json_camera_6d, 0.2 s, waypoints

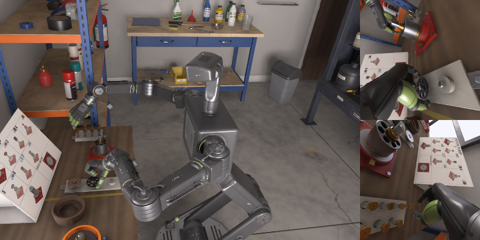R -536 29 1556, -47 64 61, -34 50 -80, 14, tips 15 26 124, 16 67 125, 6 44 75, -10 40 66, -22 39 60. L -383 269 1326, -47 85 23, 56 49 -67, 47, tips 15 -5 124, 15 -89 125, 6 -43 74, -10 -40 66, -21 -39 60. Base. Camera 992, 6 -84 -54
{"right": {"position": [-0.536, 0.029, 1.556], "rotation": [0.813, 0.582, 0.014, -0.344, 0.499, -0.795], "gripper": 0.014, "thumb": [0.015, 0.026, 0.124], "index": [0.016, 0.067, 0.125], "middle": [0.006, 0.044, 0.075], "ring": [-0.010, 0.040, 0.066], "little": [-0.022, 0.039, 0.060]}, "left": {"position": [-0.383, 0.269, 1.326], "rotation": [0.681, 0.184, 0.709, 0.564, 0.486, -0.668], "gripper": 0.047, "thumb": [0.015, -0.005, 0.124], "index": [0.015, -0.089, 0.125], "middle": [0.006, -0.043, 0.074], "ring": [-0.010, -0.040, 0.066], "little": [-0.021, -0.039, 0.060]}, "base": [0.000, 0.000, 0.000]}

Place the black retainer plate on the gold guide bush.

{"right": {"position": [-0.536, 0.029, 1.556], "rotation": [0.813, 0.582, 0.014, -0.344, 0.499, -0.795], "gripper": 0.014, "thumb": [0.015, 0.026, 0.125], "index": [0.015, 0.068, 0.125], "middle": [0.006, 0.043, 0.075], "ring": [-0.010, 0.040, 0.066], "little": [-0.021, 0.039, 0.060]}, "left": {"position": [-0.383, 0.268, 1.326], "rotation": [0.683, 0.180, 0.708, 0.564, 0.486, -0.668], "gripper": 0.038, "thumb": [0.015, -0.010, 0.124], "index": [0.015, -0.084, 0.125], "middle": [0.006, -0.044, 0.074], "ring": [-0.010, -0.040, 0.066], "little": [-0.021, -0.039, 0.059]}, "base": [0.000, 0.000, 0.000]}
